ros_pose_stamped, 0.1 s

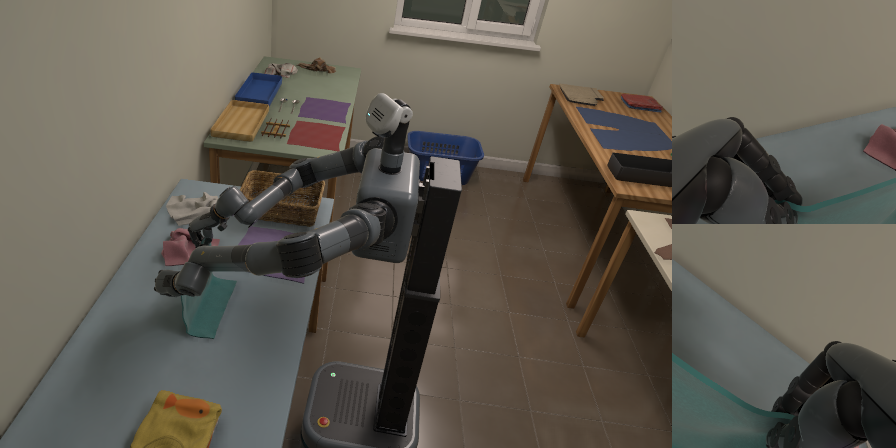R 615 67 979, -1 -2 -100, 100 -1 -1, 0, tips 16 38 124, 24 52 125, 6 50 125, -13 47 121. L 611 276 994, -2 -59 -81, -100 2 1, 0, tips 12 -37 123, 23 -47 124, 6 -52 126, -13 -48 121. Base. Camera 62 1423 2098, 7 -82 -57, -98 -15 9
right_pose: {position: {x: 0.6150, y: 0.0672, z: 0.9789}, orientation: {x: 0.711, y: 0.703, z: -0.010, w: 0.003}}
right_gripper: {position: 0.0000}
right_thumb: {thumb_x: 0.0164, thumb_y: 0.0377, thumb_z: 0.1243}
right_index: {index_x: 0.0239, index_y: 0.0517, index_z: 0.1253}
right_middle: {middle_x: 0.0056, middle_y: 0.0496, middle_z: 0.1254}
right_ring: {ring_x: -0.0126, ring_y: 0.0474, ring_z: 0.1213}
left_pose: {position: {x: 0.6105, y: 0.2761, z: 0.9942}, orientation: {x: 0.668, y: -0.676, z: 0.213, w: 0.225}}
left_gripper: {position: 0.0000}
left_thumb: {thumb_x: 0.0125, thumb_y: -0.0370, thumb_z: 0.1233}
left_index: {index_x: 0.0235, index_y: -0.0470, index_z: 0.1238}
left_middle: {middle_x: 0.0056, middle_y: -0.0523, middle_z: 0.1261}
left_ring: {ring_x: -0.0126, ring_y: -0.0479, ring_z: 0.1210}
base: {forward: 0.0000, left: 0.0000, turn_left: 0.000}

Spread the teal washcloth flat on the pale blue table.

right_pose: {position: {x: 0.6403, y: 0.0669, z: 0.9556}, orientation: {x: 0.712, y: 0.702, z: -0.005, w: 0.002}}
right_thumb: {thumb_x: 0.0216, thumb_y: 0.0715, thumb_z: 0.1081}
right_index: {index_x: 0.0218, index_y: 0.0322, index_z: 0.1161}
right_middle: {middle_x: 0.0056, middle_y: 0.0387, middle_z: 0.1191}
right_ring: {ring_x: -0.0122, ring_y: 0.0481, ring_z: 0.1205}
left_pose: {position: {x: 0.6350, y: 0.2763, z: 0.9710}, orientation: {x: 0.669, y: -0.676, z: 0.214, w: 0.223}}
left_thumb: {thumb_x: 0.0208, thumb_y: -0.0675, thumb_z: 0.1094}
left_index: {index_x: 0.0218, index_y: -0.0304, index_z: 0.1154}
left_middle: {middle_x: 0.0056, middle_y: -0.0397, middle_z: 0.1200}
left_ring: {ring_x: -0.0132, ring_y: -0.0486, ring_z: 0.1210}
